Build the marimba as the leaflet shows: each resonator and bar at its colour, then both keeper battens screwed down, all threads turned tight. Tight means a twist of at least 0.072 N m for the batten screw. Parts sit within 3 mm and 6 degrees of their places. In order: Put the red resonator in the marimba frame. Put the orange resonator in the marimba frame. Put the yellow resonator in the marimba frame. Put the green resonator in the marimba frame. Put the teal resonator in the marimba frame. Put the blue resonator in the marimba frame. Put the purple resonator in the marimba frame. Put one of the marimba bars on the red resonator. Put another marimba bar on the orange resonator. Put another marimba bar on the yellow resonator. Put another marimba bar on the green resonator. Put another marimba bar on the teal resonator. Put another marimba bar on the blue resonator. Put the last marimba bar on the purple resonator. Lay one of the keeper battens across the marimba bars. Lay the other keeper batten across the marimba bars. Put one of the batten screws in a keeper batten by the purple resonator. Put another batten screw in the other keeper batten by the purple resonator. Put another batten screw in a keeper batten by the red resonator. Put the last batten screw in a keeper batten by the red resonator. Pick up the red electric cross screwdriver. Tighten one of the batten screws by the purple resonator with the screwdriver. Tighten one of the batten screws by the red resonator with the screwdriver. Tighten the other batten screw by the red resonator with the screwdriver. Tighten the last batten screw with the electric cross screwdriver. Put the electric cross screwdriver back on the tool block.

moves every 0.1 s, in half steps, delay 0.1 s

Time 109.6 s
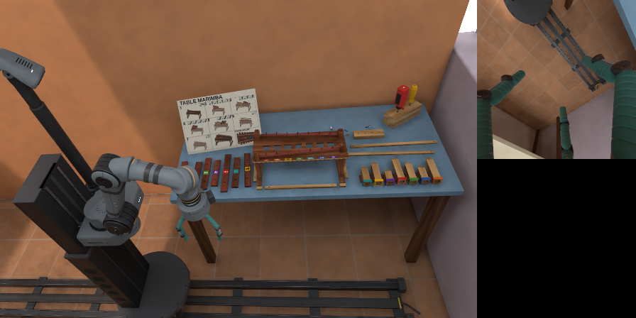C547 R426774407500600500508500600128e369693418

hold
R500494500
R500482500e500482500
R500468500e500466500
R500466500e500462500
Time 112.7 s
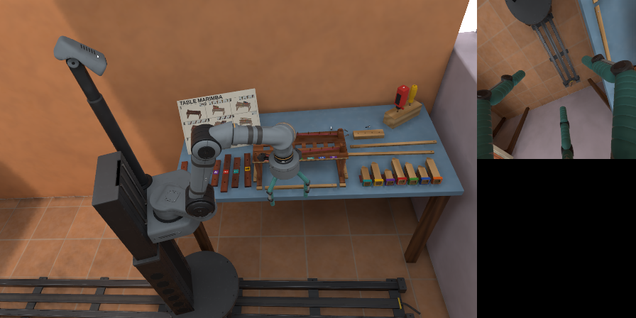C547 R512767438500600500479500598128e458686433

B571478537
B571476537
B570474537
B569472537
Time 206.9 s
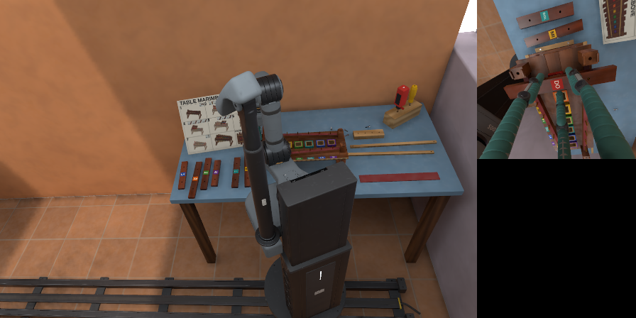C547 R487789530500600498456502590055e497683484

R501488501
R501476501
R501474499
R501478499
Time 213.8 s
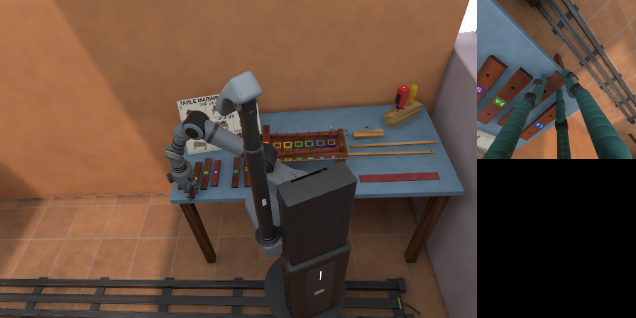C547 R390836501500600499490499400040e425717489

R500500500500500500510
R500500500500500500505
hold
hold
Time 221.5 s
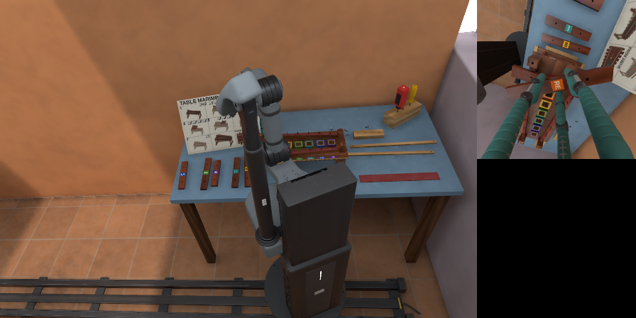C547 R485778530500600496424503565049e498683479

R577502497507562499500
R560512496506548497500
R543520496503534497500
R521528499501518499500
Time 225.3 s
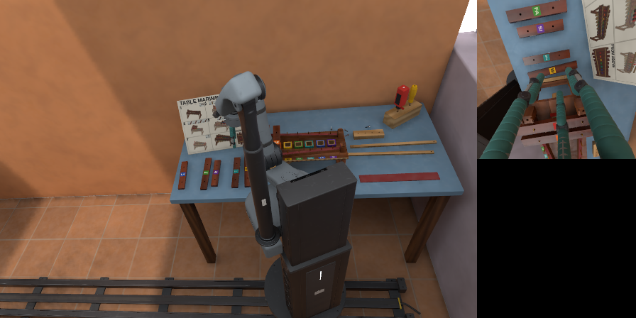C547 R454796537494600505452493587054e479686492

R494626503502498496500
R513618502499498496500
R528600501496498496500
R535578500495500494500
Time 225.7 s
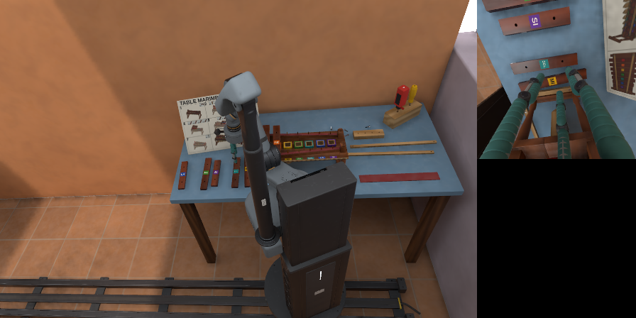C547 R455821538498600502450497587054e469696510

R530558497496500496500
R514542498
R504526499
hold
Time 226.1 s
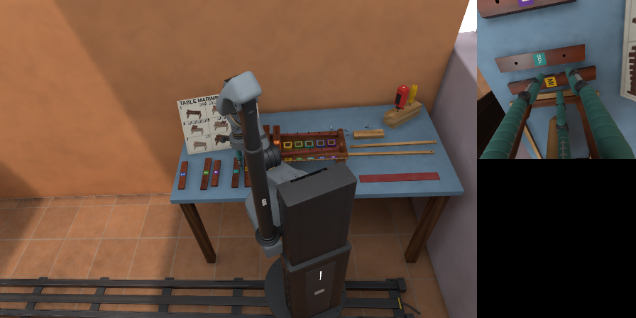C547 R459831537500600500450500587054e467702518

R500502500
hold
hold
hold
hold
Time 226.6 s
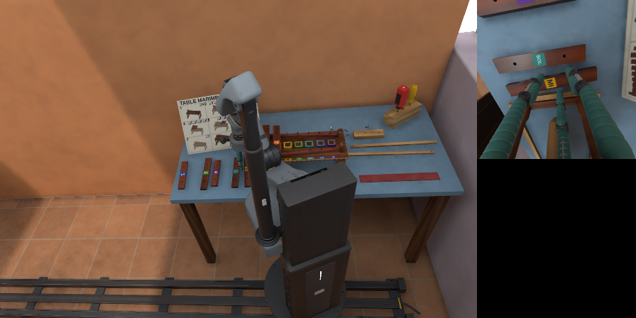C547 R459831537499600501450499587054e467702518

hold
R501506501
R501512501
R501516501
R501518501
R500516500
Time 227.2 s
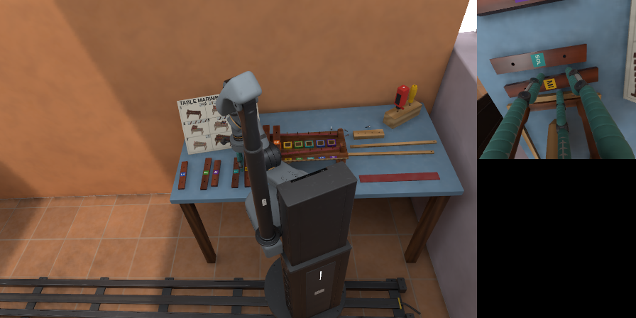C547 R459834537499600501450499587054e466705520

R500514500
R500508500
hold
hold
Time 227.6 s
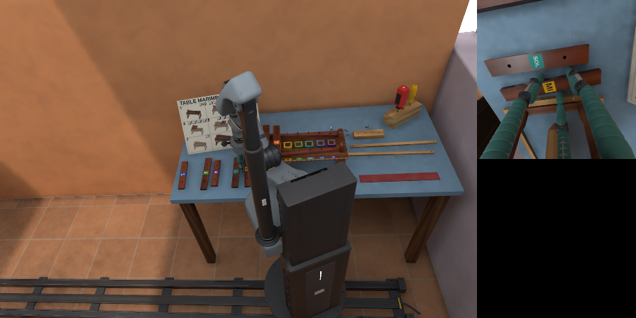C547 R459837537499600501450499587054e465706522

R500500500500500500460
R500500500500500500460
R500500500500500500460
R500500500500500500490
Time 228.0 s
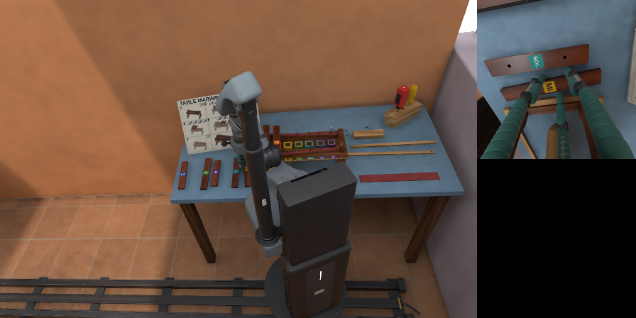C547 R459837537499600501450499587050e465706522

R500500500500500500490
R500500500500500500490
hold
hold
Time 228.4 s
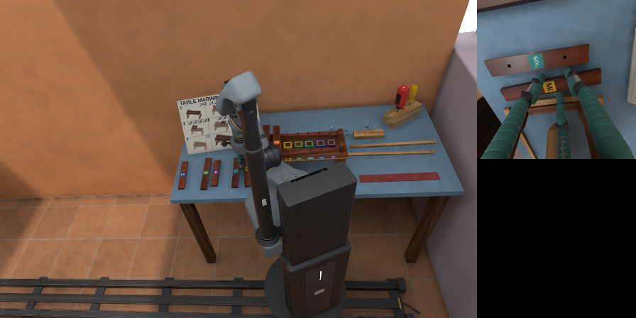C547 R459837537500600501450499587049e465706522

R500496500
R497478500
R494456500
R477426502
R463400504499498501500
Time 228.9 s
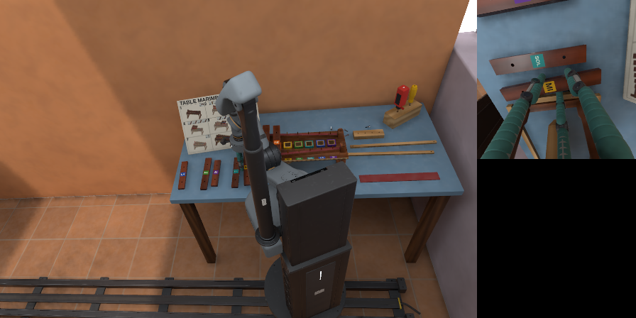C547 R458830537499600501451499587049e467700515

R467380506500500503500
R481370506498502507500
R501368504500502511500
R518370505498502513500
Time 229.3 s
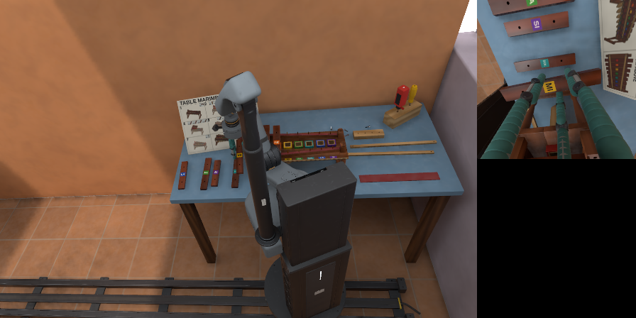C547 R453804539496600501451497587049e476688497

R544380500498502510500
R571396497500502506500
R601430494500504500500
R623464491497504494500
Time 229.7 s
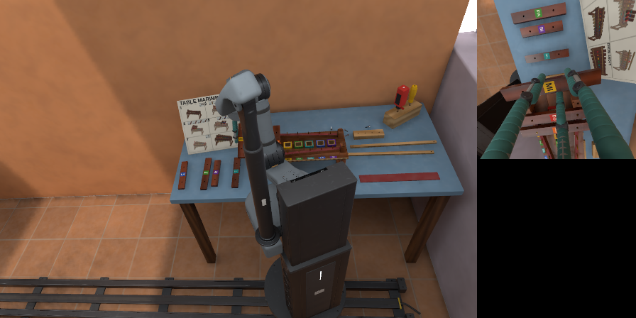C547 R464779538489599503453492588049e491683483

R633490490495504491500
R636502490495504491500
R633508488495504491500
R626508486496504490500
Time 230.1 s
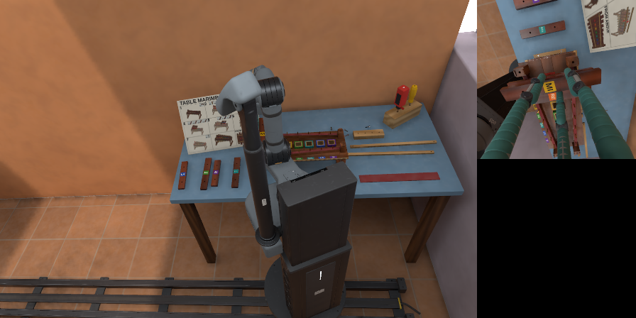C547 R492777535494600501455496589049e501683479

R602514489499502490500
R572522493500502492500
R538528494
R513528499
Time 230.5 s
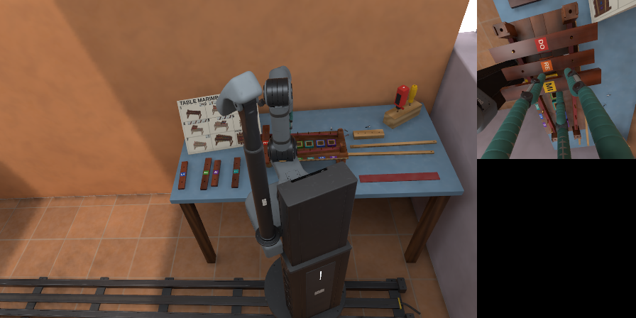C547 R511781532499600500457499590049e505683479

R503518500
hold
hold
hold
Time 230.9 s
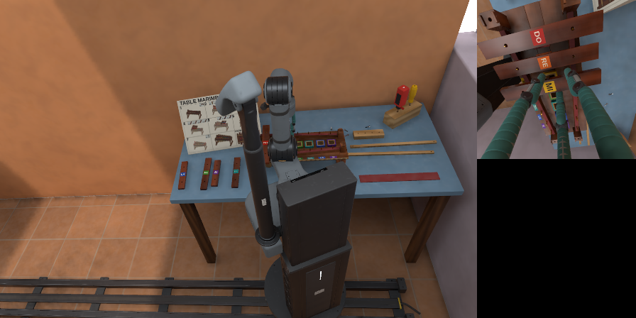C547 R512784532499600500456499590049e505683480

hold
hold
hold
R500508500
R500516500
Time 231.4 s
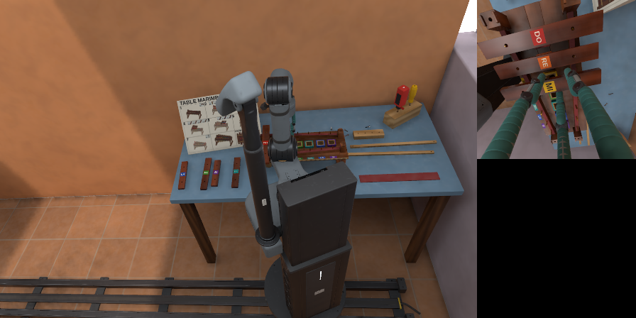C547 R512785532499600500457499590049e505683481

R501522501
R503522500501500499500
R501520499
R497514500
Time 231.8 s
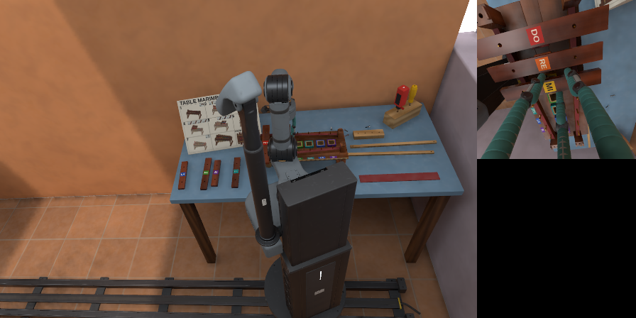C547 R512790532500600501457499590049e505683483

R497508500
hold
hold
R500502500500500500510
R500502500500500500506
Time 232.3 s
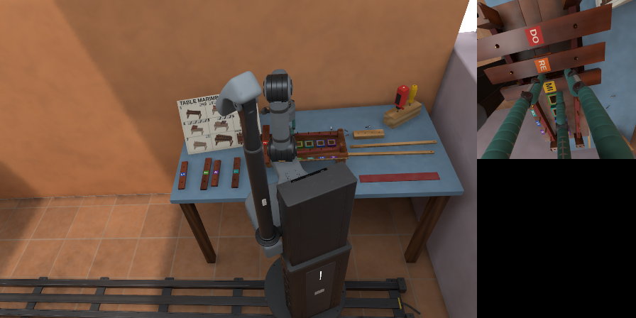C547 R512790532500600501457499590049e505683484

hold
hold
R499496499
R496478501
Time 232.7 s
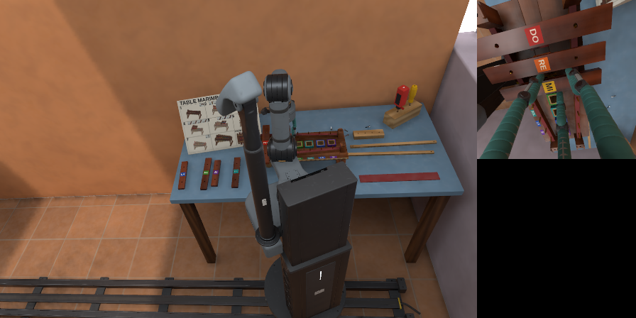C547 R512791532500600501457499590055e505683484

R486460502
R442456508497500503500
R393462512496500504500
R361470512494498503500
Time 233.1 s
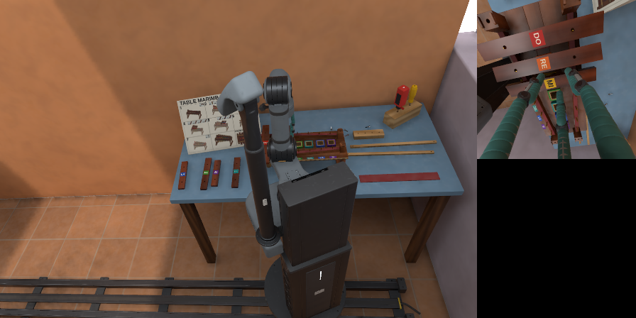C547 R505783533499600500457500590054e501683481

R360476511496498501500
R364486507497500500500
R364500504497500500500
R361522504497500500500
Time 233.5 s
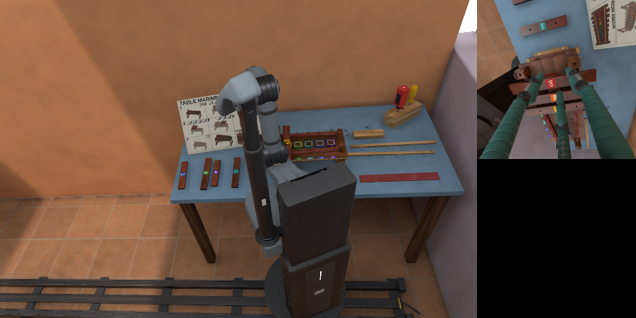C547 R476779536500600497457503590055e488684487

R364542501497498500500
R374560497
R383572495500500500500
R388582492
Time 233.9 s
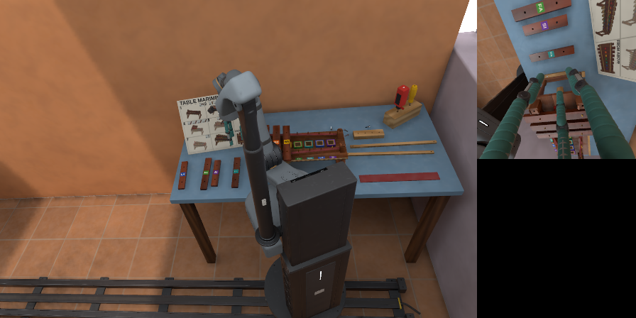C547 R448789537502600494456507590055e470689498

R391586492
R393588491506500503500
R394590489
R397588487507500504500
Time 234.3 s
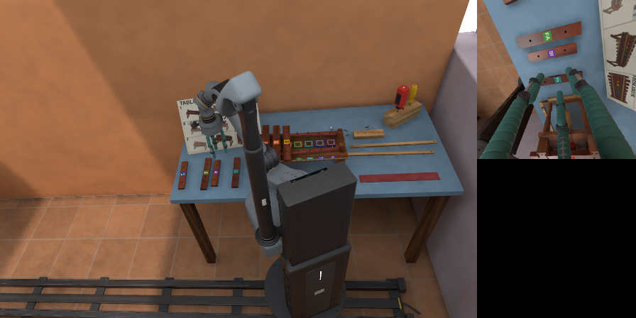C547 R424807536503600495456506590055e450701504

R404584488508500506500
R427576492508500506500
R448566494508500506500
R473550498
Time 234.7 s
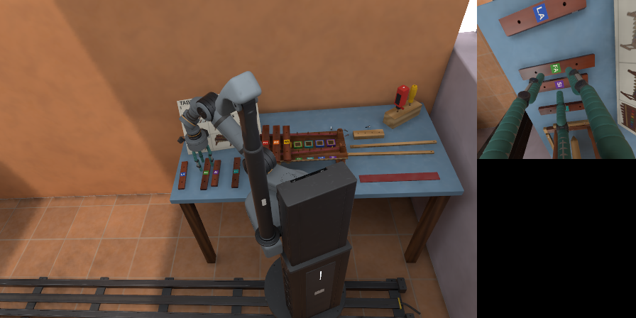C547 R406825534502600499456502590055e436713504

R492536500
R500520503
hold
hold
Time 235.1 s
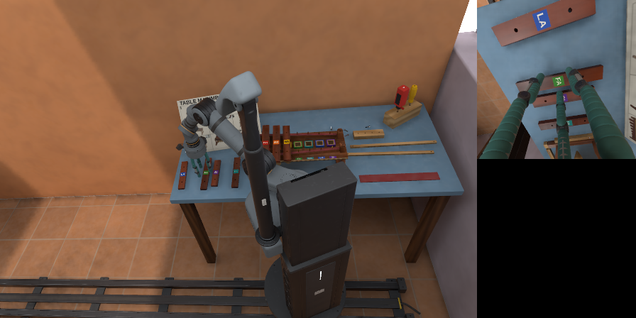C547 R404831533500600500456500590055e435716505

hold
hold
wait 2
R501506501
R503512503499500501500
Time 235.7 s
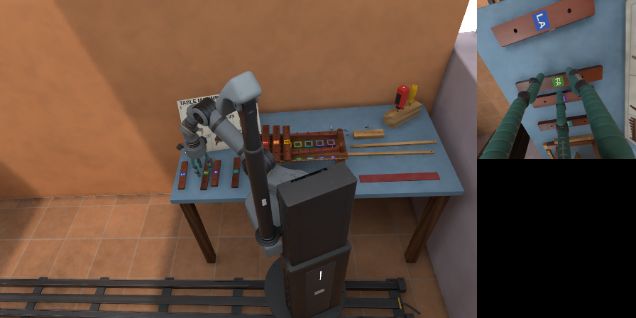C547 R404832534500600501456499590055e435716505

R503516503
R501518501
R500516500
R500514500
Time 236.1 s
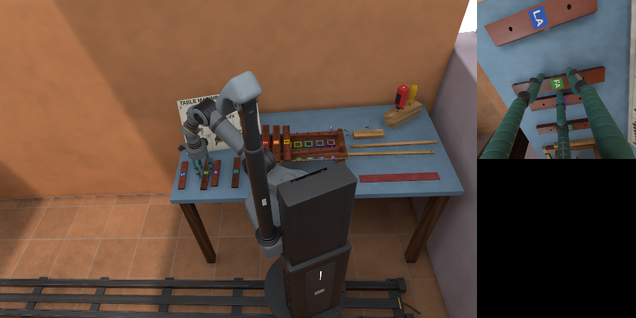C547 R404835534499600500456500590055e434718507

R500508500
hold
hold
hold
R500500500500500500460
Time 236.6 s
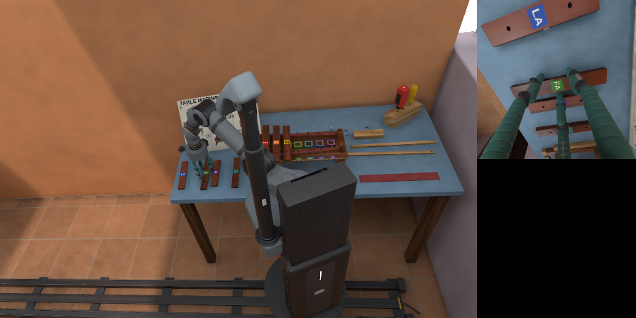C547 R404836534499600500456500590055e434719507

R500500500500500500460
R500500500500500500460
R500500500500500500460
R500500500500500500490
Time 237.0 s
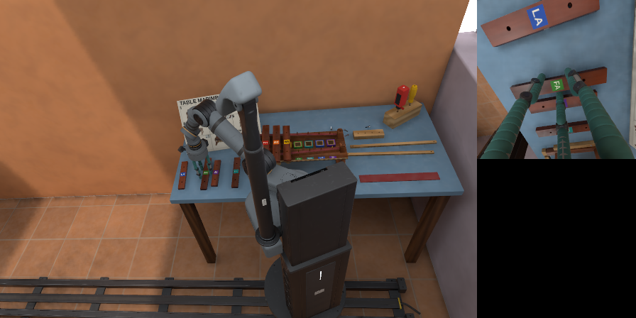C547 R404836534499600500456500590049e434719507

R500500500500500500490
R500500500500500500490
hold
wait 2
R501488501
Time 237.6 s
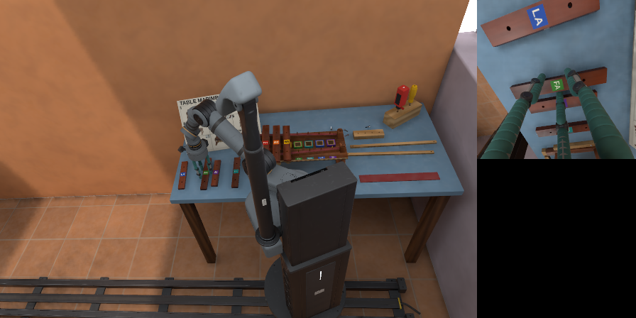C547 R405836534499600500456500590049e434719507

R504468502
R525444504499500499500
R556422508496500496500
R582408511493500496500
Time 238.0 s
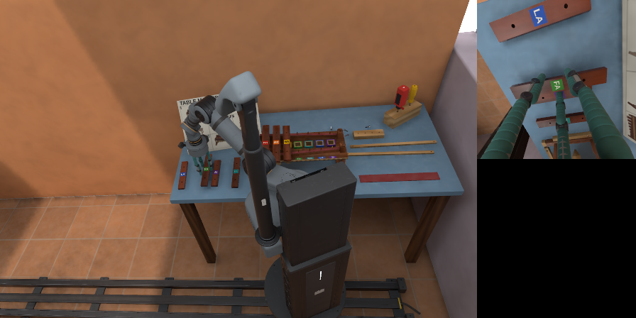C547 R410825535500600500456500590048e440710505

R594402510490500495500
R600402508490498495500
R599402506492498497500
R599404506
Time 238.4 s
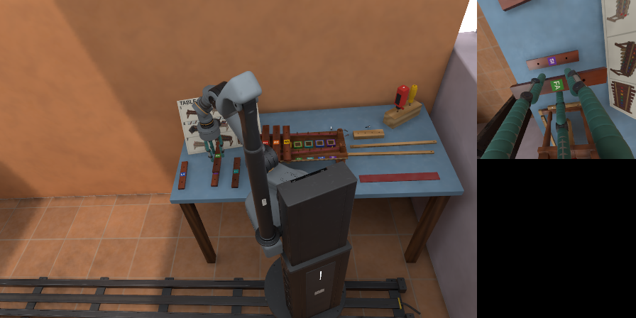C547 R431804536501600495455505589048e459696502

R602406506
R607410504497500500500
R613418501499500501500
R620432500500500500500
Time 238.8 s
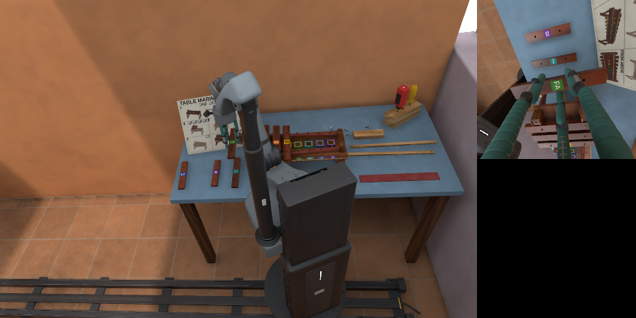C547 R453785536499600494455505589048e478686493

R627448496500500500500
R633464493
R638482489
R641494486499500499500
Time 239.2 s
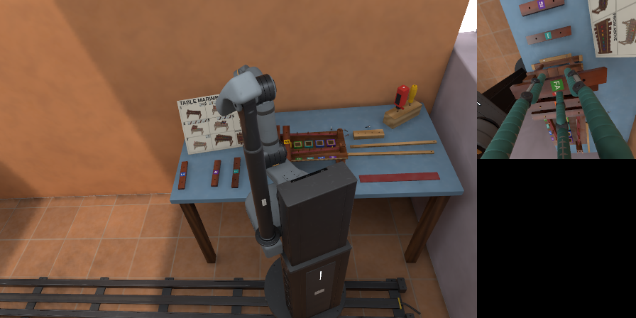C547 R481776534498600495455503589048e494683483

R641502484500502500500
R636506482501502499500e556500475
R634506482504502499500
R618510483506500497500
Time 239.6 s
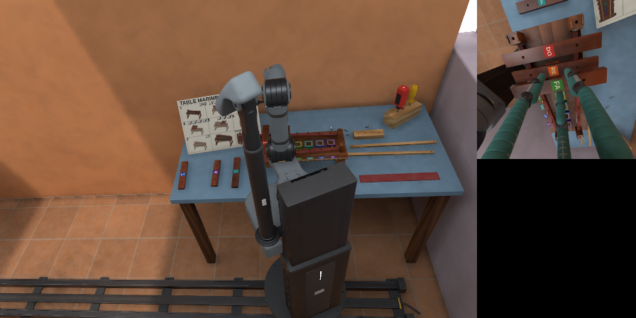C547 R510777529497600498456501590048e506683476

R591518483504500496500
R556524489503500494500
R524530497
R506526500
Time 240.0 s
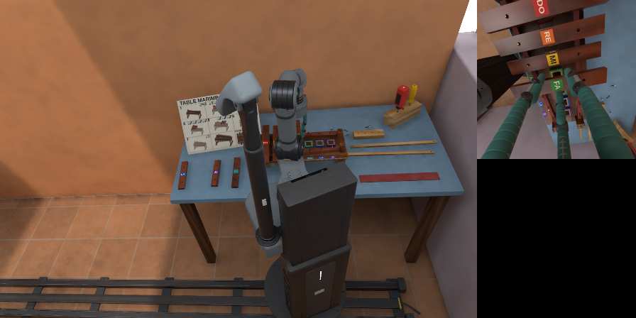C547 R524782526499600500456499590048e510683475

hold
hold
R499500499
hold
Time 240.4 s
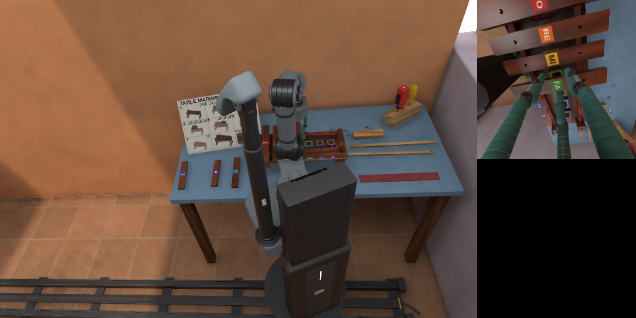C547 R524784526500600500456499590049e510683476

R500500500
hold
hold
R499508501
R499516501499502501500
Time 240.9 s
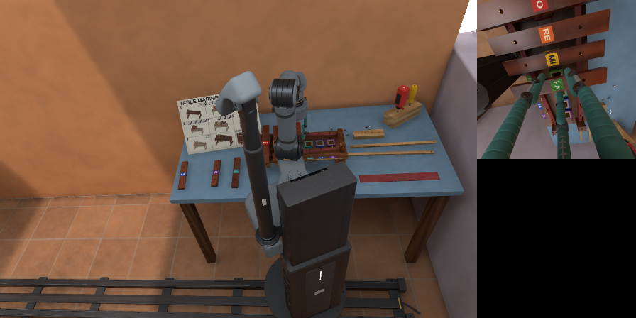C547 R524784527500600500456499590049e510683477

R500520500
R500522500
R499520499
R497514500
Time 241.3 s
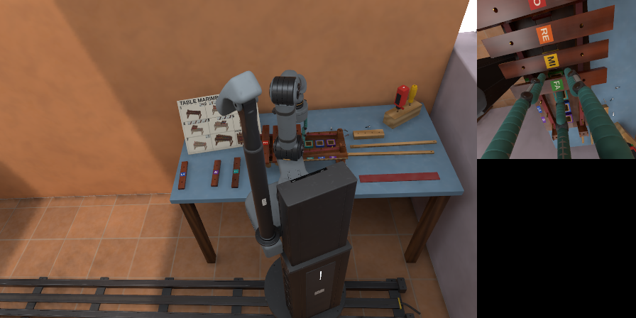C547 R524789527499600499457500590049e510683480

R499506501
R500502500
hold
hold
R500502500500500500510
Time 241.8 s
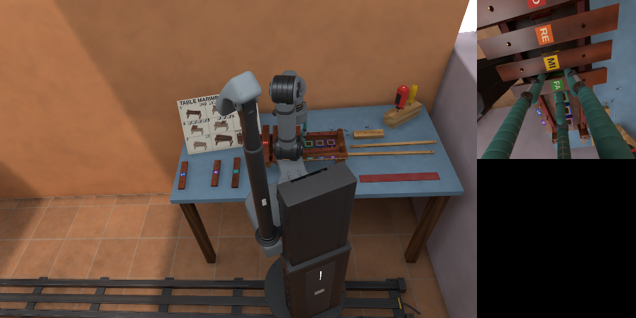C547 R523790527499600500457500590048e510683481

R500502500500500500506
hold
hold
R499488501
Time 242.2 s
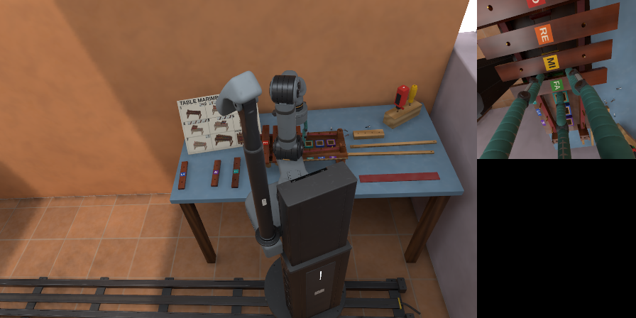C547 R524791527499600500457500590055e510683481

R497468503
R471458519504498502500
R429462541507494504500
R397470560508494506500
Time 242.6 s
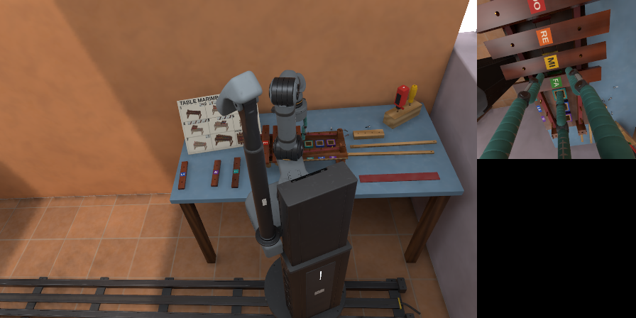C547 R520784529498600502456498590055e508683478

R382476567511494506500
R378480565512492507500
R376484564515490508500
R376492564517492506500
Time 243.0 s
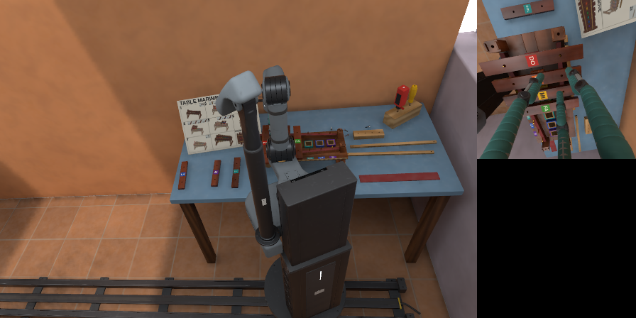C547 R495779544494599509451489587055e500683484

R373504561517492506500
R371524547515492505500
R376546526510494502500
R391568498503498500500
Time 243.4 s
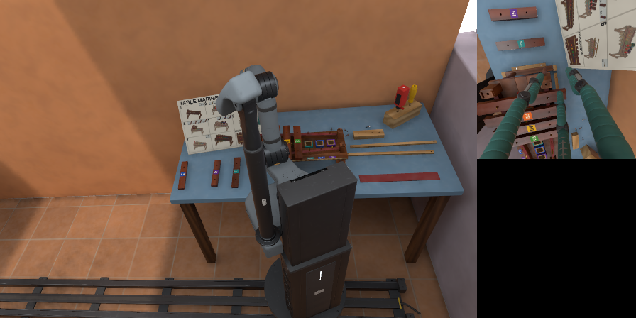C547 R468782556492598518447480582055e487685493

R415590467494504500500
R438604443487508498500
R457608428485512495500
R467606421483512494500
